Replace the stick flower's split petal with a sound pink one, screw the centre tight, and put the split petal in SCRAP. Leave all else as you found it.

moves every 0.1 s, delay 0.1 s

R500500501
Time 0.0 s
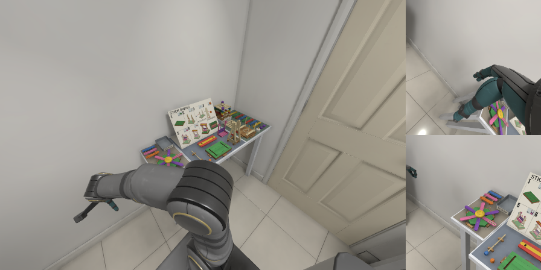C537 R414630315500600500427500568081t513490603i518589604m503590605e503550277

Rm500499500
Ri498500500m500484499
Ri496500500m500463488
Ri496500500m501452468
Ri497500500m502463463
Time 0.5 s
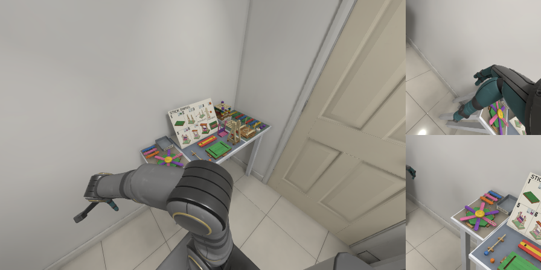C537 R414630315500600500427500568074t513490603i515589604m503563600e503551277

Rm502483472
hold
Rm500498494
Rm500500496
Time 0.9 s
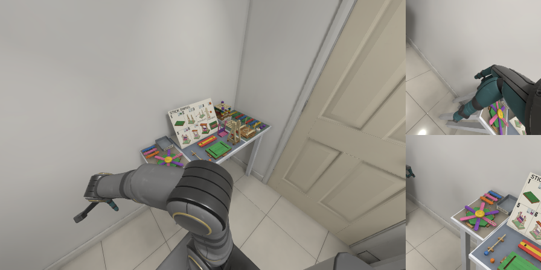C537 R414630315500600500426500568061t513490603i513589604m505537566e503551277

B505500500
Rm500500498 B517502500
Rm500500499 B533503500
B546504500
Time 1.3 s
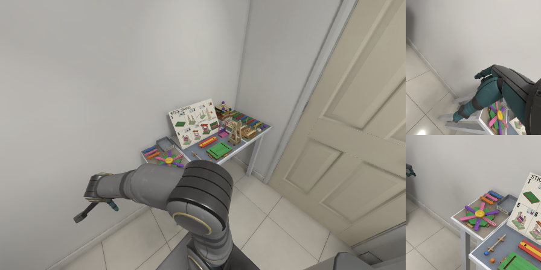C537 R414629315500600500426500568061t513489603i513589604m505537563e504551276

B553505500
B553505500
B547504500
B535503500
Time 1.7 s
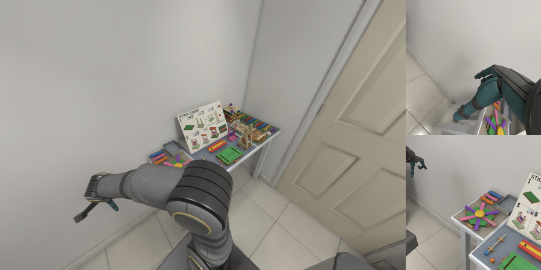C537 R414630315500600500427500568061t513489603i513589604m505537562e506550275

B519502500
hold
hold
hold
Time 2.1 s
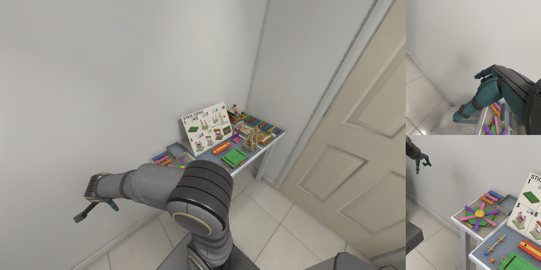C537 R414630315500600500427500568061t513489603i513589604m505537562e503550277

hold
R501501503
R507502509500502500500t500506501i500495501
R515504518500505500500t500511501i500490501
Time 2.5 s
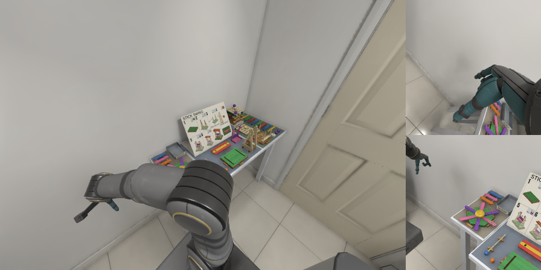C537 R415630315500600500427500568061t513490603i513589604m505537562e503550277

R524507529500509500500t500511503i500490503m500500499
R531510536500511500500t500502500i500497500m500499500
R535512541500512500500t500502500i500497500m500499500
R537512543500513500500t500513500i500485500m500500499
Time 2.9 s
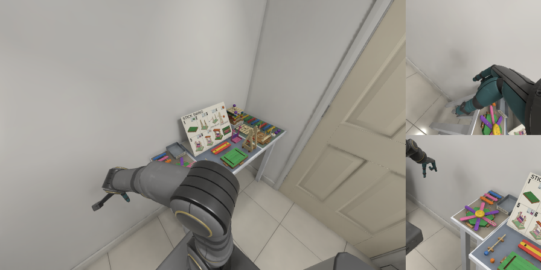C537 R424633326500600500435500576047t513499605i513580607m505536562e505550276

R538512545500513500500t501525499i501475498m500500497
R538512545500513500500t502529498i502472496
R538513544500513500500t500491499i500515498m500500501
R538512544500513499500t499495500i499508500
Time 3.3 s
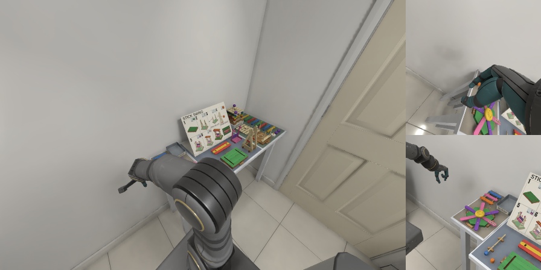C537 R437637342500600500448500585010t514522605i514553605m505536560e505550278

R538512544500513499500t499488500i499514500
R538512545500513500500t499492499i499507499
R538512545500513500500t500488499i500512499
R538512544501513500500
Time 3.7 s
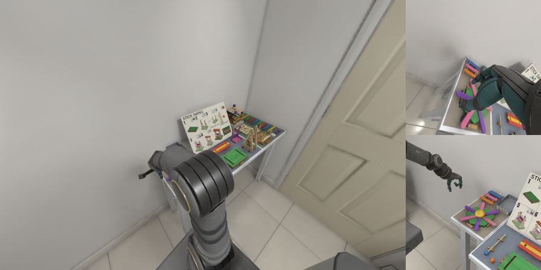C537 R451642358500600499463501593033t513508605i513571606m505536562e503551283

R538512544501513500500i500505500
R537512543501513500500
R534510540500512500500t500499500
R530509535500511499500
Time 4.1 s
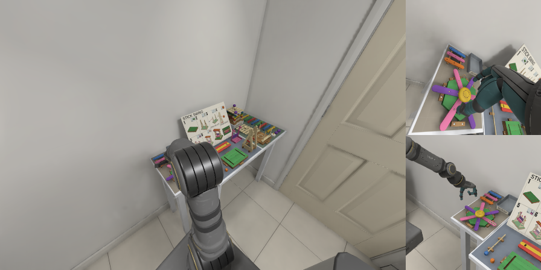C537 R465647374500600500479500598045t513500604i513579606m505536562e500553292

R523506527500508500500
R516504519501505500500
R508502511501503500500
R503501504
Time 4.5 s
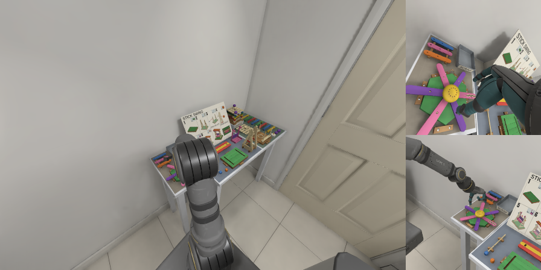C537 R473649384500600500488500599045t513500604i513579606m505536562e499555299

hold
hold
hold
R500502501
R500509501e501509501
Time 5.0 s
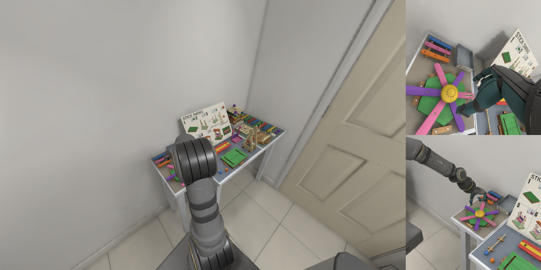C537 R473650384500600500489500599045t513500604i513579606m505536562e499555299

R500518500e501518501
R500526500e500525501
R499528500e498526502
R499528500e498525502
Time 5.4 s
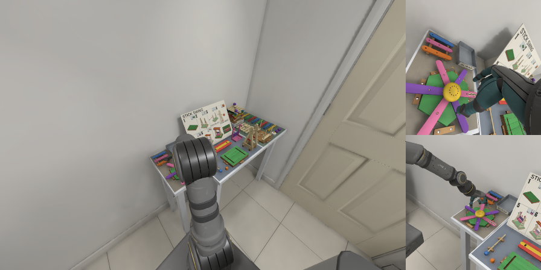C537 R474650384500600500489500599045t513500604i513579606m505536562e499556300

R500524500e500524500
R500516500e503522497
hold
hold
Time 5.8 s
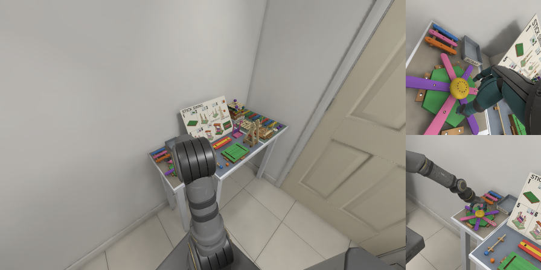C537 R473651384500600500489500599045t513500604i513579606m505536562e499556300

hold
hold
hold
R494502506
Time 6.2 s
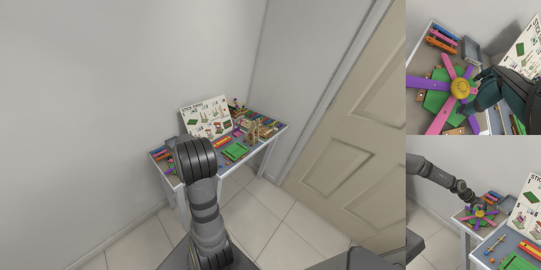C537 R473649384500600500489500599045t513500604i513579606m505536562e499555299

R488505510
R488507509
R494508505
R499508501
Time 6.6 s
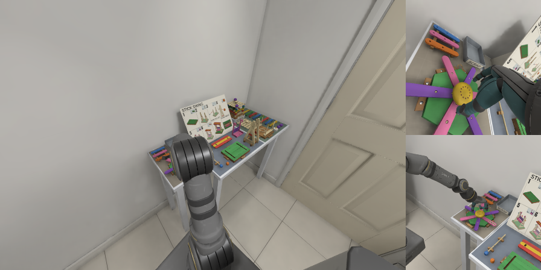C537 R470651387500600500489500599045t513500604i513579606m505536562e497557302

R500509500
R500509500
R500509500t500503500i500498500
R501507500t500506500i500496500
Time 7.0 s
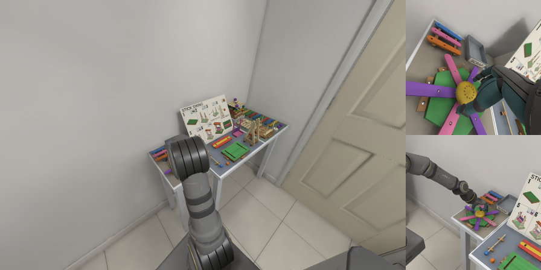C537 R470654387500600500489500599045t513500604i513579606m505536562e495558304

R500505500
Rt500505500i500496500
R500501501t500504500i500496500
Rt500504500i500496500
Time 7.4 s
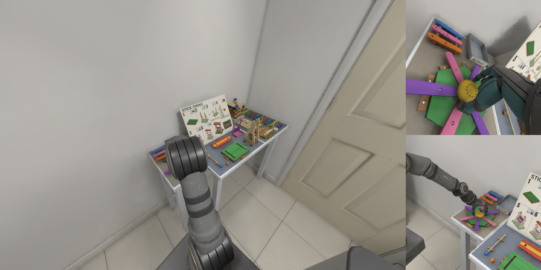C537 R470656387500600500489500599036t513506604i513573606m505536562e494559304

Rt500504500i500496500
Rt500504500i500496500
Rt500499500i500496500
Rt500501500i499500500
Rt500508500i500493500m500500499
Rt501516498i501486498m500500497
R500500500t501520497i502481497
Rm500500497
Rt502521496i502480496m500500497
hold
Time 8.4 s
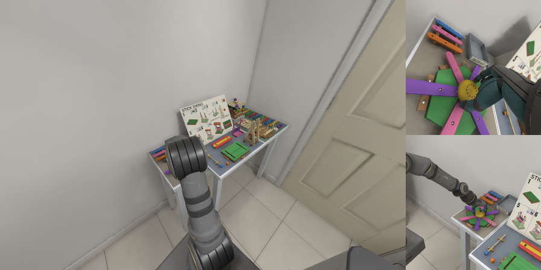C537 R470656387500600500489500599029t512510604i513568606m505536559e494559304

R500500500499499500500m500500497
R500500500499495500500t502520497
R500500500500490500500
R500501500500485500500m500500498
